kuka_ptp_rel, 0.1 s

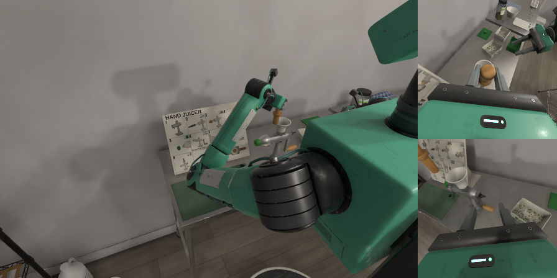R joints 33 96 -55 137 -135 19 38, 476 -332 249, 70 43 -57, 53 -85 1, 52. L joints 49 10 -42 114 -125 81 1, 539 -108 347, 28 -77 -58, -94 -34 -1, 32. Torso joints 767. Base. Camera -125 473 796, 75 -29 -60, -37 -93 -1

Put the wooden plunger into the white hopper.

R: PTP_REL {A1 -0.02, A2 0.01, A3 0.00, A4 -0.04, A5 0.05, A6 -0.06, A7 -0.05}
L: PTP_REL {A1 0.32, A2 -0.84, A3 -0.56, A4 -1.13, A5 -0.56, A6 -0.42, A7 -0.09}
L: GRIP(19.7)
